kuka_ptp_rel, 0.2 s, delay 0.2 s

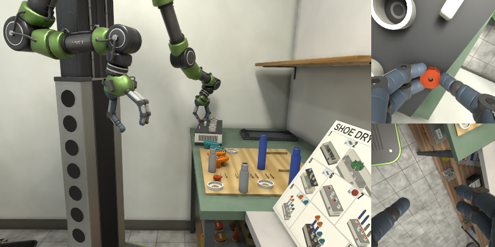R joints -1 -46 139 0 -111 1, 198 -218 240, 37 0 -93, 93 0 37, 60, tips 0 -39 145, 12 38 146, -12 38 146. L joints 74 23 50 -22 -107 -35, 165 659 93, 1 -1 -100, -77 -63 -1, 14, tips 0 15 144, 12 -16 146, -12 -16 146. Torso joints 839. Base. Camera 585 -866 396, -32 93 -21, 94 33 1

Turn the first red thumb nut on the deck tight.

R: PTP_REL {A1 0.10, A2 0.01, A3 -0.02, A4 -0.02, A5 0.01, A6 -0.10}
R: GRIP(60.0)
L: PTP_REL {A1 -0.71, A2 -4.75, A3 6.62, A4 -4.23, A5 12.10, A6 -18.04}
L: GRIP(0.0)
